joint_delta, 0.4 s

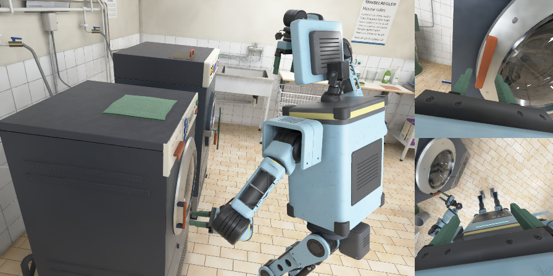R joints 162 8 -87 76 -37 109 -101, 299 4 1406, 0 0 -100, 0 -100 0, 110. L joints 5 58 -57 112 -58 -98 -53, 286 458 803, 73 68 -10, 68 -73 2, 50. Torso joints 475. Camera -442 1031 1641, 69 -58 -44, -61 -79 8

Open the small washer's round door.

L523514520467532548514454
